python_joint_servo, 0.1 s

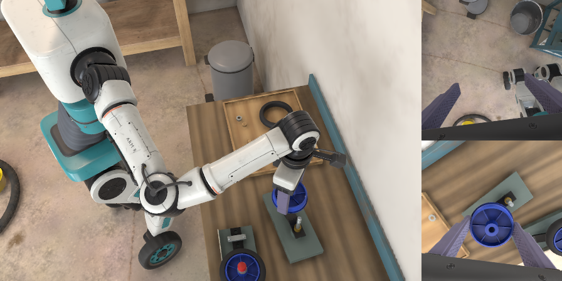R joints -35 73 57 89 -104 110 -131, 284 -639 140, 0 1 -100, -91 -42 -1, 81. L joints -7 120 24 126 -57 85 -137, 319 315 253, 0 0 -100, 0 -100 0, 128. Torso joints 324. Base. Camera -67 -951 994, 27 53 -80, 81 -57 -10
right.servo_j([-0.615, 1.278, 0.998, 1.545, -1.819, 1.917, -2.292])
right.gripper.move(0.081)
left.servo_j([-0.118, 2.088, 0.427, 2.196, -0.991, 1.486, -2.397])
left.gripper.move(0.128)
torso.move(0.324)
base.move(0.000, 0.000, 0.000)

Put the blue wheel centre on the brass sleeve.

right.servo_j([-0.618, 1.298, 1.017, 1.409, -1.867, 1.898, -2.424])
right.gripper.move(0.071)
left.servo_j([-0.118, 2.089, 0.428, 2.196, -0.991, 1.486, -2.397])
